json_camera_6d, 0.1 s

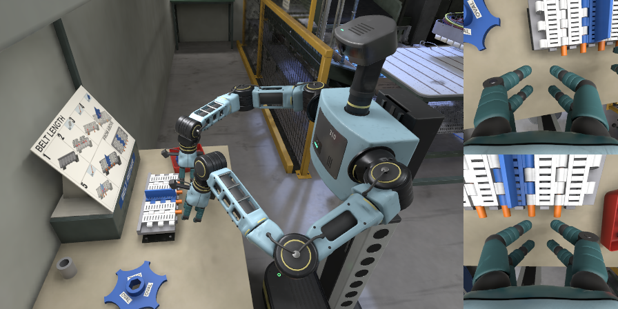R -165 91 1068, -11 82 57, -10 -58 81, 27, tips 18 -21 131, 19 23 131, -19 18 131, -19 -18 131. L -128 181 902, -32 69 65, 2 -68 73, 26, tips 19 21 131, 19 -21 131, -19 -21 131, -19 21 131. Base. Camera 816, 1 -80 -60
{"right": {"position": [-0.165, 0.091, 1.068], "rotation": [-0.989, -0.030, -0.142, -0.099, -0.579, 0.810], "gripper": 0.027, "thumb": [0.018, -0.021, 0.131], "index": [0.019, 0.023, 0.131], "middle": [-0.019, 0.018, 0.131], "ring": [-0.019, -0.018, 0.131]}, "left": {"position": [-0.128, 0.181, 0.902], "rotation": [-0.946, -0.253, -0.205, 0.023, -0.680, 0.733], "gripper": 0.026, "thumb": [0.019, 0.021, 0.131], "index": [0.019, -0.021, 0.131], "middle": [-0.019, -0.021, 0.131], "ring": [-0.019, 0.021, 0.131]}, "base": [0.000, 0.000, 0.000]}

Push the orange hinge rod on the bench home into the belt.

{"right": {"position": [-0.154, 0.038, 1.095], "rotation": [-0.966, -0.091, -0.240, -0.155, -0.538, 0.828], "gripper": 0.029, "thumb": [0.018, -0.022, 0.131], "index": [0.019, 0.023, 0.131], "middle": [-0.019, 0.021, 0.131], "ring": [-0.019, -0.022, 0.131]}, "left": {"position": [-0.128, 0.180, 0.903], "rotation": [-0.945, -0.254, -0.207, 0.022, -0.680, 0.733], "gripper": 0.027, "thumb": [0.019, 0.022, 0.131], "index": [0.019, -0.021, 0.131], "middle": [-0.019, -0.021, 0.131], "ring": [-0.019, 0.021, 0.131]}, "base": [0.000, 0.000, 0.000]}
